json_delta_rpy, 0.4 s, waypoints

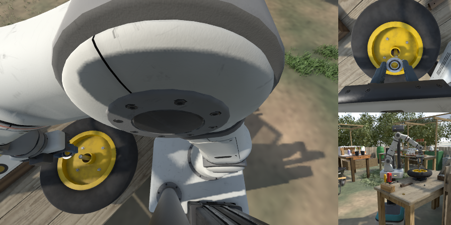R 46 479 262, 0 0 -100, 31 -95 0, 39. Base. Head 2 66. Camera -17 152 736, 41 1 -91, 3 -100 0

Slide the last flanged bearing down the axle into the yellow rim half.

{"arm": {"position": {"x": -5.8, "y": -5.5, "z": -55.9}, "rotation": {"roll": 0.0, "pitch": -0.1, "yaw": 0.0}, "grip": 0.31}}
